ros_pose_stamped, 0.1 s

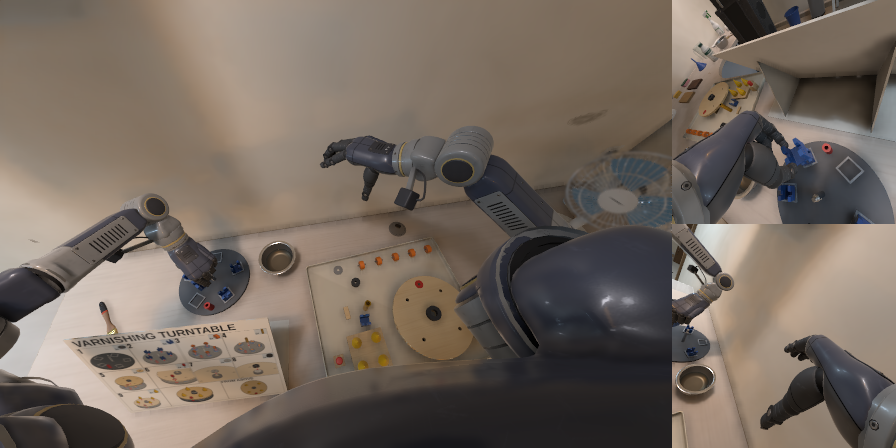R 432 -149 421, 32 27 -91, 70 58 42, 96, tips 15 -12 123, 21 106 124, 4 106 125, -13 107 122, -28 104 102. L 421 277 161, 3 12 -99, 83 55 9, 15, tips 15 -25 124, 15 -64 125, 7 -45 62, -10 -43 56, -22 -42 51. Base. Head -17 57. Camera 100 -21 787, 52 -16 -84, -30 -95 0
right_pose: {position: {x: 0.4316, y: -0.1485, z: 0.4210}, orientation: {x: 0.413, y: 0.885, z: 0.194, w: 0.091}}
right_gripper: {position: 0.0960}
right_thumb: {thumb_x: 0.0150, thumb_y: -0.0120, thumb_z: 0.1231}
right_index: {index_x: 0.0211, index_y: 0.1057, index_z: 0.1242}
right_middle: {middle_x: 0.0040, middle_y: 0.1063, middle_z: 0.1253}
right_ring: {ring_x: -0.0125, ring_y: 0.1067, ring_z: 0.1216}
right_little: {little_x: -0.0281, little_y: 0.1044, little_z: 0.1022}
left_pose: {position: {x: 0.4211, y: 0.2769, z: 0.1614}, orientation: {x: -0.469, y: -0.881, z: -0.061, w: 0.018}}
left_gripper: {position: 0.0148}
left_thumb: {thumb_x: 0.0151, thumb_y: -0.0246, thumb_z: 0.1243}
left_index: {index_x: 0.0150, index_y: -0.0641, index_z: 0.1253}
left_middle: {middle_x: 0.0066, middle_y: -0.0447, middle_z: 0.0624}
left_ring: {ring_x: -0.0101, ring_y: -0.0432, ring_z: 0.0556}
left_little: {little_x: -0.0219, little_y: -0.0418, little_z: 0.0509}
base: {forward: 0.0000, left: 0.0000, turn_left: 0.000}
head: {pan: -0.305, tilt: 0.996}

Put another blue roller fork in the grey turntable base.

right_pose: {position: {x: 0.4316, y: -0.1485, z: 0.4208}, orientation: {x: 0.413, y: 0.885, z: 0.194, w: 0.091}}
right_thumb: {thumb_x: 0.0149, thumb_y: -0.0120, thumb_z: 0.1231}
right_ring: {ring_x: -0.0126, ring_y: 0.1067, ring_z: 0.1216}
left_pose: {position: {x: 0.4294, y: 0.3284, z: 0.1288}, orientation: {x: -0.402, y: -0.913, z: -0.064, w: 0.024}}
left_gripper: {position: 0.0000}
left_thumb: {thumb_x: 0.0162, thumb_y: -0.0402, thumb_z: 0.1204}
left_index: {index_x: 0.0171, index_y: -0.0494, index_z: 0.1205}
left_middle: {middle_x: 0.0066, middle_y: -0.0448, middle_z: 0.0623}
left_ring: {ring_x: -0.0103, ring_y: -0.0435, ring_z: 0.0553}
left_little: {little_x: -0.0213, little_y: -0.0411, little_z: 0.0511}
